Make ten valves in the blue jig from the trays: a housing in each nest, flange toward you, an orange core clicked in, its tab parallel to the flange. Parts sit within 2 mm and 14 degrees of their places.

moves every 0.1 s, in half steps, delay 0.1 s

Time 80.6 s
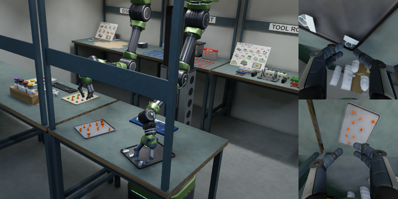C522 R405667680500600500586500449026t500478645i512521647m488521647e466631742 L498714577465590475581516443024t500521645i512480647m488480647e547625667

Li500501500m500502500
L498500503t500498499i500502499m500503499
L498500503t500496499i500503499m500504499
L496506505t500498500i500501500m500502500
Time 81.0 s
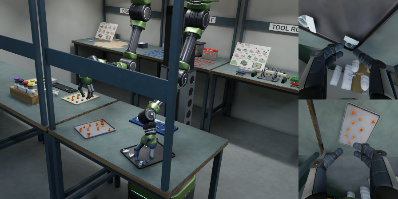C522 R405667680500600500586500449026t500478645i512521647m488521647e466631742 L498714577465590475581516443023t500521645i512480647m488480647e547625667

L499514504t500497499i500502499m500503499
L499518504t500501501i500500501m500499501
L500518503500498500500
hold
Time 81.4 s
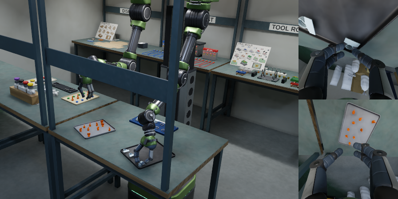C522 R405667680500600500586500449026t500478645i512521647m488521647e466631742 L497716577465590474581515443018t500518644i512482646m488484646e546624666

Lm500499500
L503502502t500503501
hold
Lt500504501
